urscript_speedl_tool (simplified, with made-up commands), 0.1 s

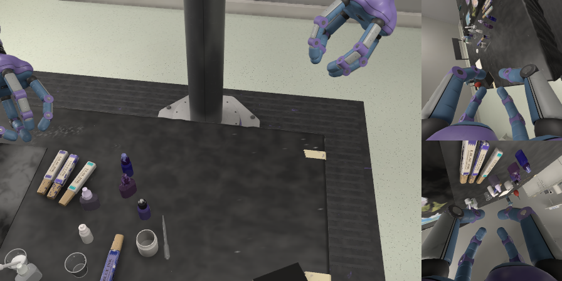R -407 723 623, 47 45 -76, 44 -87 -24, 47, tips 0 -35 178, 32 0 178, 0 32 178, -32 0 178. L 244 604 710, -61 61 -50, -28 42 86, 48, tips 0 36 178, 32 0 178, 0 -32 178, -32 0 178. Camera 894, 0 78 63, 100 0 0

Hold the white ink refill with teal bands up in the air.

right: speedl(in_tool([0.021, -0.027, 0.043, -0.17, -0.53, 0.39]), a=5)
right: rq_move(210)
right: set_thumb([0.000, 0.073, -0.035])
right: set_index([-0.120, 0.000, -0.058])
right: set_middle([0.000, -0.120, -0.058])
right: set_ring([0.120, 0.000, -0.058])
left: speedl(in_tool([0.068, 0.011, 0.039, -0.02, 0.25, 0.20]), a=5)
left: rq_move(207)
left: set_thumb([0.000, 0.062, 0.038])
left: set_index([0.163, 0.000, 0.076])
left: set_middle([0.000, -0.163, 0.076])
left: set_ring([-0.163, 0.000, 0.076])
